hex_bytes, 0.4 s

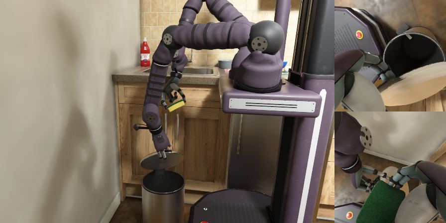R 50 311 1254, 36 79 -50, -85 50 17, 73, tips 16 -3 140, 24 85 141, 7 84 141, -9 32 69, -22 32 62. L -31 535 1210, 11 58 81, -31 -75 58, 68, tips 15 0 140, 24 -84 141, 7 -82 140, -9 -32 70, -22 -32 62. Camera 1098, 0 27 96, 100 -1 0

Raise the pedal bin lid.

6CF815BD57A86495AB7F1800800800800800800800800800800800800800800800800B7A9A88A46E87406618008008008008008007F37F680A800800800800800800
